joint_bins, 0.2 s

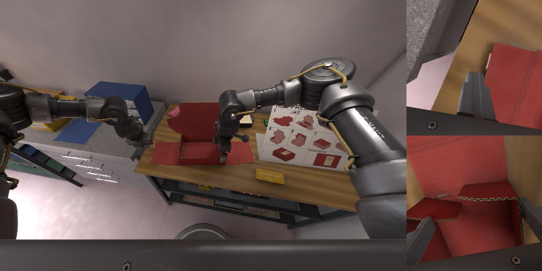R joints 96 11 -114 102 -67 -7 90, 506 -91 72, 14 -1 -99, -99 0 -14, 110. L joints 95 39 -119 107 -58 -18 -23, 538 289 53, 26 0 -97, 4 -100 1, 0. Torso joints 737. Base. Head 0 50. Camera 125 0 629, 64 0 -76, 0 -100 0

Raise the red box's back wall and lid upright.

128 128 128 128 128 128 128 254 128 129 128 128 129 127 125 0 128 128 128 128 128 128
